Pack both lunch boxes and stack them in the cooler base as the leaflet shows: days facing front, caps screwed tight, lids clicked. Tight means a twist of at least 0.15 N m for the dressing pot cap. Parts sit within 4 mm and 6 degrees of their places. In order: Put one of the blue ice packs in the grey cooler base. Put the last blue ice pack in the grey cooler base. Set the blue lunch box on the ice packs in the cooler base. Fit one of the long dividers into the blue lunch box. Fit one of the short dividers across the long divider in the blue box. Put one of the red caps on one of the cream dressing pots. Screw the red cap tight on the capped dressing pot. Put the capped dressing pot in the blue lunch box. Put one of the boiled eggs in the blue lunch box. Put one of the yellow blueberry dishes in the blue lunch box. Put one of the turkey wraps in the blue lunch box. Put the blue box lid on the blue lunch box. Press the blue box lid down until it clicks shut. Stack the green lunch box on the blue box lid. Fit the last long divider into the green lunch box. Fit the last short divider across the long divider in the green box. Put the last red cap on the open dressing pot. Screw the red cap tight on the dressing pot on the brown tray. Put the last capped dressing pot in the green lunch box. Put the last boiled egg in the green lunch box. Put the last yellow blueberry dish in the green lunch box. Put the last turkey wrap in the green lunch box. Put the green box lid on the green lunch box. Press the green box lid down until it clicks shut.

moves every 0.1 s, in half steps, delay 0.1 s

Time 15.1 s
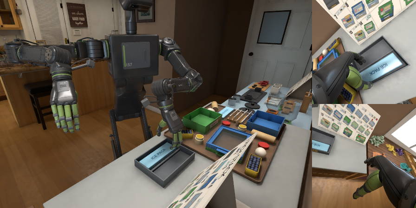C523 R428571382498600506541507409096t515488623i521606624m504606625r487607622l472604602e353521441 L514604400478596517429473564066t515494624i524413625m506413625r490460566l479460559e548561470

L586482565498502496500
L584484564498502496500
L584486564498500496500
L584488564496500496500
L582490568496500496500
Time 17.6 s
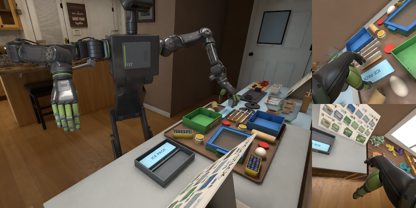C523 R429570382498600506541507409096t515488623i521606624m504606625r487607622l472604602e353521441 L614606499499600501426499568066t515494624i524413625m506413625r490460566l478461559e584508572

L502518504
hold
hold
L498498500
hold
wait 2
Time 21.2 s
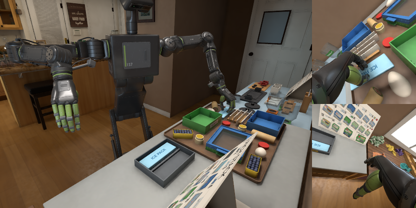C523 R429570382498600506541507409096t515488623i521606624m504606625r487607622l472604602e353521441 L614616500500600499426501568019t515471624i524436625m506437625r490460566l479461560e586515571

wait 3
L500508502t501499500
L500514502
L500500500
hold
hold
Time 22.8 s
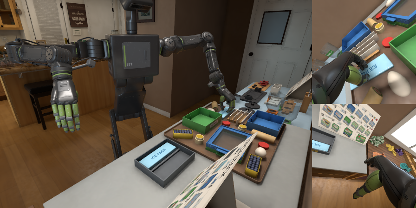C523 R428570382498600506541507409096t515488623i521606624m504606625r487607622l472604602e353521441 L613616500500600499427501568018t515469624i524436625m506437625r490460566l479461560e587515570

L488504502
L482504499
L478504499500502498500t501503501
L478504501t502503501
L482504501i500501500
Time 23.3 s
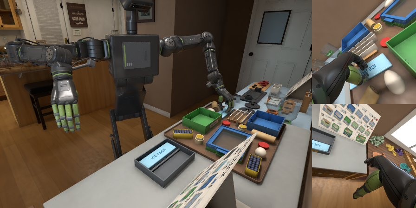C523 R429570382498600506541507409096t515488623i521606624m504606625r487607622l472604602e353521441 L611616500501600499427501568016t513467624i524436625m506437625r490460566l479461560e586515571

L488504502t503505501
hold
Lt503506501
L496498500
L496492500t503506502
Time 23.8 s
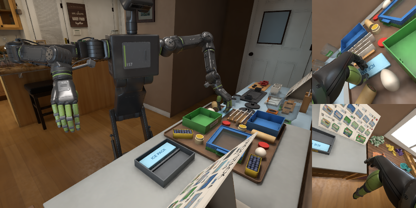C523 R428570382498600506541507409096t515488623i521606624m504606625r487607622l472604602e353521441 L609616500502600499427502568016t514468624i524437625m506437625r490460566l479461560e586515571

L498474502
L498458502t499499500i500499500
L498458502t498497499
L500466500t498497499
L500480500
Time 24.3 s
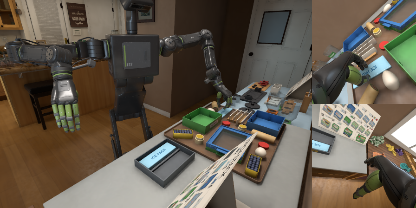C523 R429570382498600506541507409096t515488623i521606624m504606625r487607622l472604602e353521441 L608609500501600499427501568020t516472625i524437625m506437625r490460566l479461560e584510573

L500492500t500499500
Lt500499500
hold
Lt500506500i500494500m500494500
L496506496t500518500i500482500m500482500
L492512490500498500500t500528500i500473500m500473500
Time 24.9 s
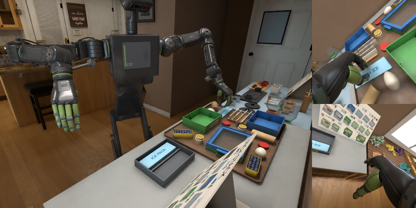C523 R429570382498600506541507409096t515488623i521606624m504606625r487607622l472604602e353521441 L608607500501600499427501568021t515471625i524435625m506435625r490460566l479461560e584509574

L494512490m500478500
L496508494
hold
Li500499500
hold
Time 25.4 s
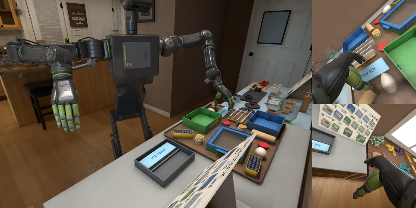C523 R429570382498600506541507409096t515488623i521606624m504606625r487607622l472604602e353521441 L607610498501600499426501568076t515499625i524408625m506408625r490460566l479461560e585512572

hold
L506514502t500495500i500505500m500505500
L510528502498500502500
L508536500
L504538500t500497500i500502500m500502500
L502528502t500490500i500505500m500505500r500499498l500500498
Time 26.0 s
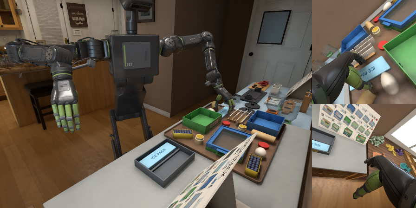C523 R429570382498600506541507409096t515488623i521606624m504606625r487607622l472604602e353521441 L609615498500600499426501568067t515495624i524412625m506412625r490460566l479461560e587515571

L500514502t500497500i500502500m500502500r500499500l500500499
Lt500501500i500499500m500499500r500500501l500500501
L498500500l500500501
Lt500503500
hold
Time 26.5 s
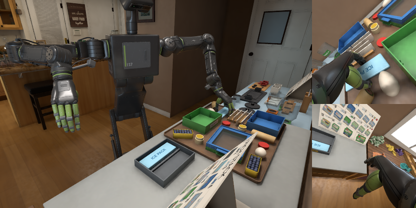C523 R429570382498600506541507409096t515488623i521606624m504606625r487607622l472604602e353521441 L609619498500600498426501568064t515492625i524414625m506413625r490460566l478461560e588518569

Lt500496500i500505500m500505500
hold
Lt500496500i500505500m500505500
Lt500496500i500505500m500505500
Lt500496500i500505500m500505500
Lt500501500i500501500m500501500
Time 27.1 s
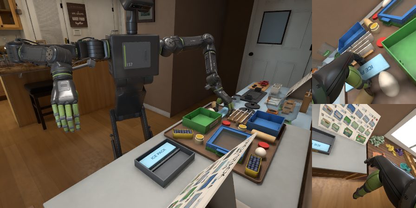C523 R429570382498600506541507409096t515488623i521606624m504606625r487607622l472604602e353521441 L609619498500600499426501568055t515489625i524419625m506419625r490460566l478461560e588518569

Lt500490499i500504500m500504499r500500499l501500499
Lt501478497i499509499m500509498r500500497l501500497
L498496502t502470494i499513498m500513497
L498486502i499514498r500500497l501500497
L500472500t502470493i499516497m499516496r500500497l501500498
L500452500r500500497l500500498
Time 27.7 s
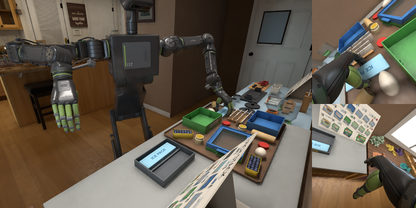C523 R429570382498600506541507409096t515488623i521606624m504606625r487607622l472604602e353521441 L609619498500600499426501568050t515486624i524421625m507420625r490460563l479461557e587517569

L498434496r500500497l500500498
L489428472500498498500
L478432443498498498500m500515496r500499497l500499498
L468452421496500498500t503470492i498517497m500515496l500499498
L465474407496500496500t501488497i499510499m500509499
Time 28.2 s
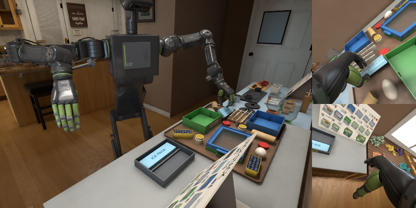C523 R428570382498600506541507409096t515488623i521606624m504606625r487607622l472604602e353521441 L607603492501600498426502567014t516463620i523434623m506434622r491460559l479460553e585511572

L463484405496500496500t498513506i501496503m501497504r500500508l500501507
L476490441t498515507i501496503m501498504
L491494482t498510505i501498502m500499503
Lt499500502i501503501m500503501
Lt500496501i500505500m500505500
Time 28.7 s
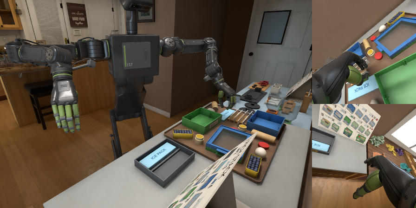C523 R429571382498600506541507409096t515488623i521606624m504606625r487607622l472604602e353521440 L600598474504600496426505567017t515468624i523436625m506436625r491460566l479461559e590523563

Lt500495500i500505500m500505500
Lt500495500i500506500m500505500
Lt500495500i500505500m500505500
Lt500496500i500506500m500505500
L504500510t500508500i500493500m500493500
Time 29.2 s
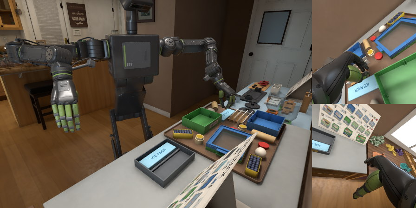C523 R429570382498600506541507409096t515488623i521606624m504606625r487607622l472604602e353521441 L600598474504600495426506567003t515461625i524444626m506444625r490459566l479461560e590523563

L515504526502500500500t500510500
L529508545502500502500
L538514561502500504500
L542524565504500504500
L538542561
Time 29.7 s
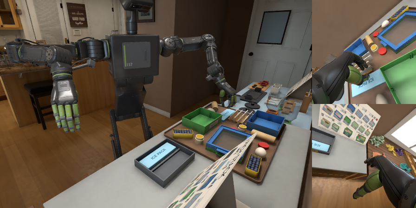C523 R429570382498600506541507409096t515488623i521606624m504606625r487607622l472604602e353521441 L606601483502600497426504567018t515470625i524437626m506437625r490459566l479461560e588517568

L529552545502500502500
L515552524
L504542508
L500526504
L498512502
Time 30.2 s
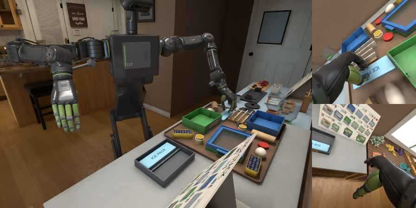C523 R429570382498600506541507409096t515488623i521606624m504606625r487607622l472604602e353521441 L612613493500600499426501567018t515470625i524437626m506437625r490459566l479461560e588517568

L498504502
hold
L500498500
hold
hold
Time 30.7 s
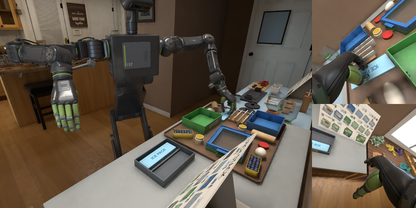C523 R429570382498600506541507409096t515488623i521606624m504606625r487607622l472604602e353521441 L612615493500600499426501567018t515470625i524437626m506437625r490459566l479461560e588518568

L498500500
L498504500
L498506502
L500498500
L500498502
hold
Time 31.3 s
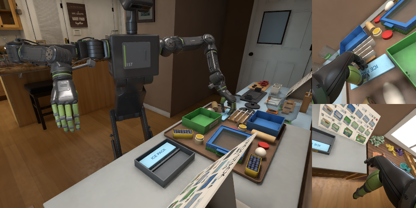C523 R428570382498600506541507409096t515488623i521606624m504606625r487607622l472604602e353521441 L612616493500600499426501567018t515470624i524437626m506437625r490459566l479461560e589519567

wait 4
L498502500
L498504502
L498504504
L496504508
L492504512502500500500
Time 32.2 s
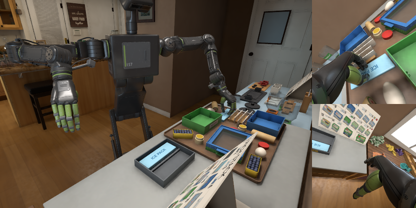C523 R428570382498600506541507409096t515488623i521606624m504606625r487607622l472604602e353521441 L612616493500600499426501567018t515469624i524436626m506437625r490459566l479461560e588518567

L489504518t499501500i500501499
L489504520
L489504520t499501500
L489502520t499503500
L489502520
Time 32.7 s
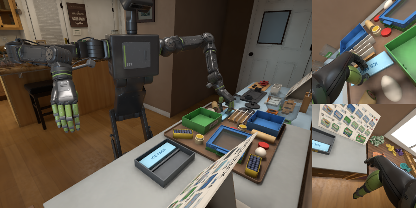C523 R428570382498600506541507409096t515488623i521606624m504606625r487607622l472604602e353521441 L610616497501600499426501567017t515469624i524437625m506437625r490459566l479461560e588516569

L492502514t500501500
L494502510
hold
L498502504i500500501
L498498504
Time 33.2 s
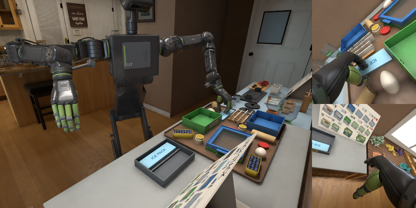C523 R428570382498600506541507409096t515488623i521606624m504606625r487607622l472604602e353521441 L609616499501600499426501567019t515471624i524437625m506436625r490459566l479461560e587515570

L498492504
L500478502
L500464500
L500462500
L498470500
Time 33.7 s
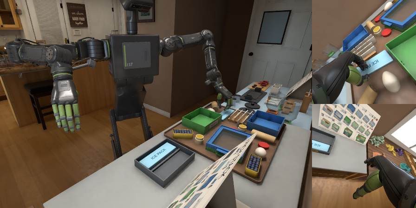C523 R429570382498600506541507409096t515488623i521606624m504606625r487607622l472604602e353521441 L609611499500600500426501567019t515471624i524437626m506437625r490459566l479461560e586511571

L498482500
hold
hold
hold
L504506492
L510514484
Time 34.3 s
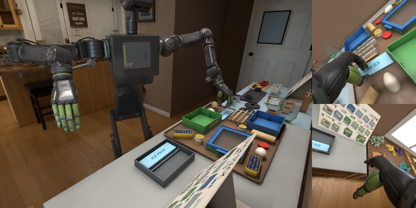C523 R429570382498600506541507409096t515488623i521606624m504606625r487607622l472604602e353521441 L608608499500600500426501567019t515471624i524437626m506437625r490459566l479461560e585509572

L513520478
L513522476
L511526480
L506528488
L502522496
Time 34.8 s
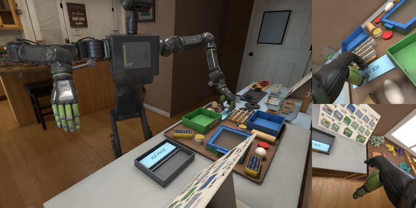C523 R429570382498600506541507409096t515488623i521606624m504606625r487607622l472604602e353521441 L612614494500600500426500567019t515471624i524437626m506437625r490459566l479461560e588516568

L500512500
L496510506t501499500i500498500
L496510508
L494510512
L492510516t501500501i500499500
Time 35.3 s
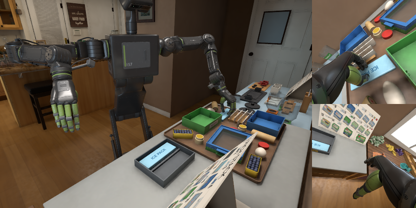C523 R428570382498600506541506409096t515488623i521606624m504606625r487607622l472604602e353521441 L612616493501600499426501567018t515469624i524436625m506437625r490459566l479461560e589518567

L489510520
L489510524t500502501i499502500
L489510524t500504501i499504499
L491510522t499505501i499504499
L491510518i499504499
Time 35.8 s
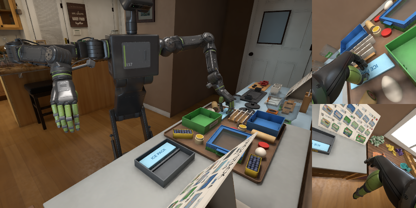C523 R428570382498600506541507409096t515488623i521606624m504606625r487607622l472604602e353521441 L610616496501600498426502567016t516467624i524434626m506437625r490459566l479461560e588516568

L494510514t498507502i500502500
Lt498508501i500500501
Lt497509501
Lt497510502
Lt498508502
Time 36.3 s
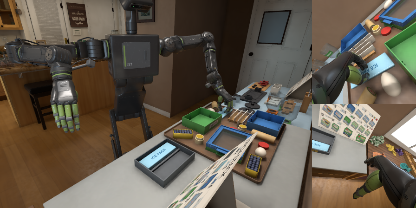C523 R428570382498600506541507409096t515488623i521606624m504606625r487607622l472604602e353521441 L610616498501600499426501567016t516468624i523438625m506437625r490459566l479461560e587515569

Li501499500
L496510510
L494510512i501499500
L494510512
L494510510t497509502
L494506508
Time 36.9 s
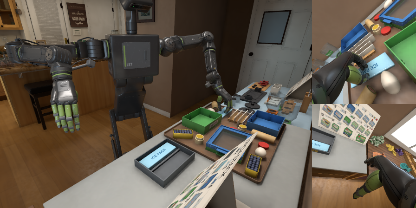C523 R428570382498600506541507409096t515488623i521606624m504606625r487607622l472604602e353521441 L609616499501600499426501567016t516468624i524436626m506437625r490459566l479461560e587514569

L496500508t497510501i499500499
L498484506i499500500
L498470502
L500464500t501497499
L498468500t502493499
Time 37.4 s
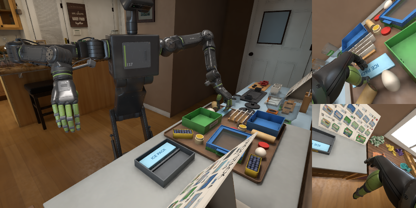C523 R429570382498600506541507409096t515488623i521606624m504606625r487607622l472604602e353521440 L609613500500600500426500567026t513477625i523436626m506437625r490459566l479461560e586511571

L498480500
hold
hold
L494500492t500505500i500494500m500493500
L490500484498502500500t500517500i500482500m500482500
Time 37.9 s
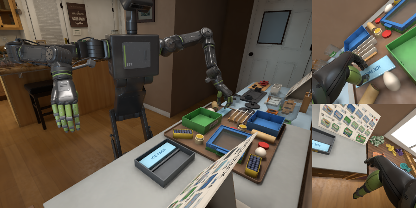C523 R429570382498600506541507409096t515488623i521606624m504606625r487607622l472604602e353521441 L608609500500600500426501567019t515471624i523436626m506437625r490459566l479461560e585508572

L490500484t500527500i500474500m500476500
L492500490i500479500m500479500
hold
L498498498
L500498500
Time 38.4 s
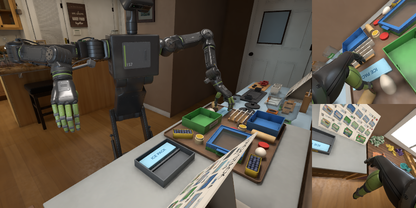C523 R429570382498600506541507409096t515488623i521606624m504606625r487607622l472604602e353521441 L606609497500600499427501568073t515497625i524409626m506409626r490459566l479461560e586510571

Lm500499500
hold
hold
L498514502502502500500t500497500i500499500m500501500
L498530502t501489500i500503500m500505499r500500498l500500499
L498538502500502500500t500497501i500500499m500502500r499500500l501500500
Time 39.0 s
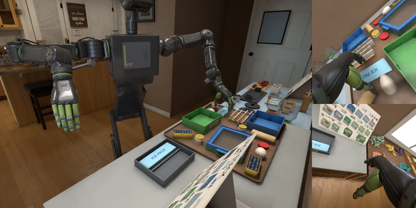C523 R429570382498600506541507409096t515488623i521606624m504606625r487607622l472604602e353521441 L607611497500600499427501568075t515498624i524408626m507408626r490459566l479461560e586511570

L500538502t501488500i500506500m500507500r500500498l500500498
L498528500t500504500i500501500m500499501r500500501l500500501
L500514500m500498500
L498504502i500498500m500497500
hold
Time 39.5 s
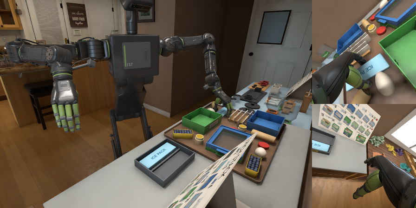C523 R429570382498600506541507409096t515488623i521606624m504606625r487607622l472604602e353521441 L607619497500600499427500569067t515493625i524411626m507411626r490459565l478461559e588517568

hold
L500498500
Lt500497500i500504500m500505500
hold
Li500504500m500505500
Lt500497500i500504500m500505500
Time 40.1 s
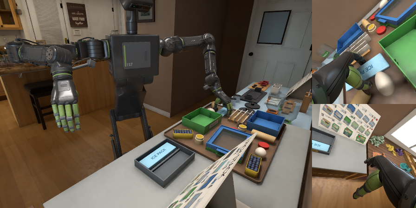C523 R429570382498600506541507409096t515488623i521606624m504606625r487607622l472604602e353521441 L607619497500600499427501569065t515494625i523413626m506414626r490459566l478461560e588517568

Li500504500m500505500
Lt500497500i500504500m500505500
Lt500497500i500505500m500500499
Lt500497500m500499500
Lt500497500i500505500
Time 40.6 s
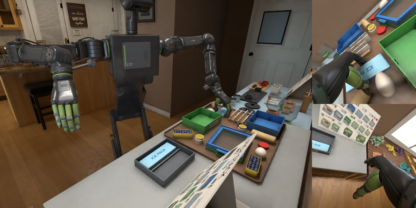C523 R429570382498600506541507409096t515488623i521606624m504606625r487607622l472604602e353521441 L607619497500600499427501569055t515490625i524420626m506419625r490459566l478461560e588517568

Lt500496500i500500499
Lt500495499i500503499m500503499l500500499
Lt501483498i499508499m500509498r500500498l500500497
Lt502474495i499515498m499513497r500500497l501500497
Lt502473495i499516498m499513497
L500496500t502471494i499518497m499514497r500500497l501499497
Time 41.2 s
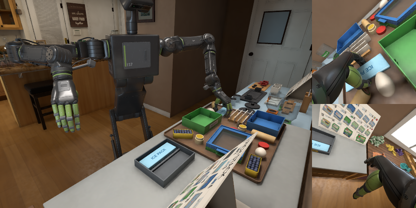C523 R429570382498600506541507409096t515488623i521606624m504606625r487607622l472604602e353521441 L606619497500600499427501569051t515487624i524421625m506421625r490459564l478461557e588517568

L500486502m500514497r500500497
L500472502
L498450500r500500497l500500498
L496434496
L489428474500500498500
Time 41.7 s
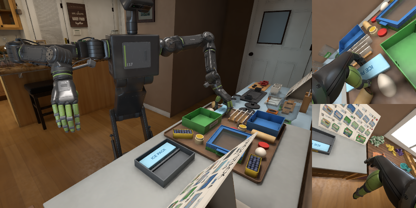C523 R429570382498600506541507409096t515488623i521606624m504606625r487607622l472604602e353521441 L607614497500600499427501569050t515487625i524422625m507422625r490459560l479460554e587513569

L480432445498500498500t502470493i498516497r500499498l500499498
L472452423496500496500
L467472409496500496500
L463480403496500496500r499499499l500499499
L461482403496500496500
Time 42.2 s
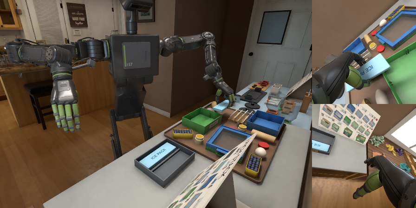C523 R428570382498600506541507409096t515488623i521606624m504606625r487607622l472604602e353521441 L601600481503600497427504569050t515487624i524422625m507421625r491459557l479459552e589517567

L459484403496500496500
L457484405496500496500r500499499
L453486407494500496500
L449488408494498494500e497576404
L447488410496498494500
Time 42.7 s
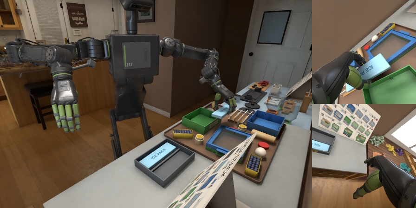C523 R429570382498600506541507409096t515488623i521606624m504606625r487607622l472604602e353521441 L590596454506600494428509568050t515487624i524422625m507421625r490457556l478458551e593542547

L442488412496500496500
L438492416496500496500
L436492420494500494500
L432492422494500494500e463532403
L428494424496500496500e459524403
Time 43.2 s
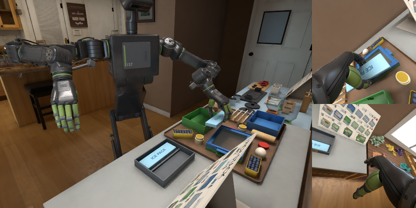C523 R429571382498600506541507409096t515488623i521606624m504606625r487607622l472604602e353521441 L575594429511599490427515567050t515487624i524422625m507421625r490457556l478458551e587558519

L426496426496500496500e451522407
L424498432494500496500e444520414
L422498434494500496500e440514418
L418500438496500496500e436510420
L416500440494500496500e430506424
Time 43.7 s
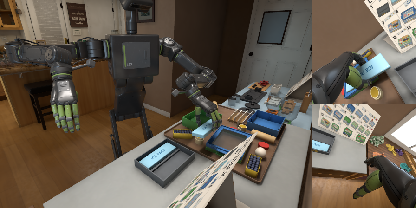C523 R428571382498600506541507409096t515488623i521606624m504606625r487607622l472604602e353521441 L555594408515598486428520566050t515487624i524422625m507421625r490457556l478458551e573564494

L416502442494500496500e426504432
L414502445494500496500e422500436
L413504447496500496500e418498440
L413508447496500496500t503470493e414496445
L415514452494500496500e411494451
